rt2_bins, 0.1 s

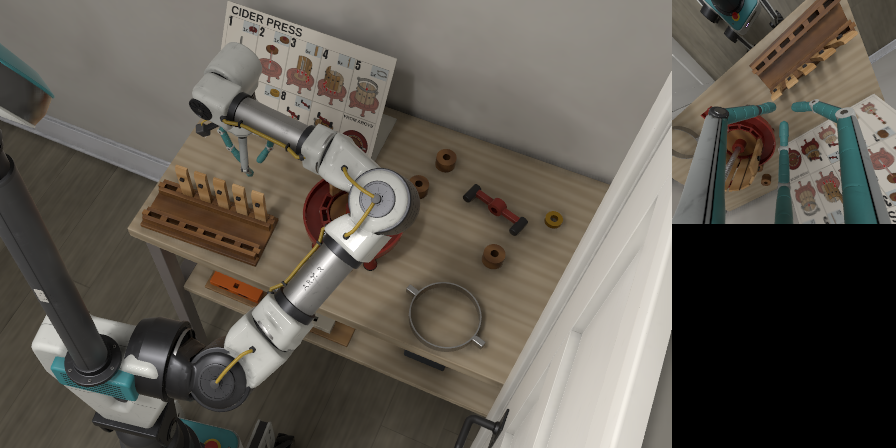R 519 -99 231, 1 0 -100, 97 23 1, 28, tips 0 -21 200, 17 10 199, -17 10 199. Base. Camera -350 -495 1595, 49 12 -87, 23 -97 -1

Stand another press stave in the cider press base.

0 130 148 122 126 128 118 215 128 128 128 128 128 128 128 128 128 128 128 128
